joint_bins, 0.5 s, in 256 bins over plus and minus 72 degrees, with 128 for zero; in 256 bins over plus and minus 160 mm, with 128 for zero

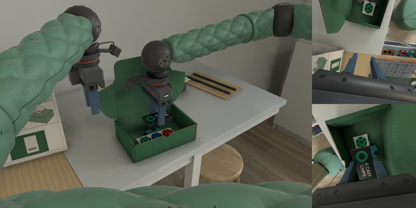R joints 84 22 -93 97 83 -85 3, 750 68 99, 0 0 -100, 96 -29 0, 47. L joints 86 50 -84 103 87 -94 -54, 793 268 212, 0 0 -100, -96 28 0, 36. Torso joints 668. Base. Camera 270 556 567, 60 -61 -52, -71 -70 0

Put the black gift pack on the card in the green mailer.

122 127 124 125 122 134 127 96 128 128 128 128 128 128 128 84 128 128 128 128
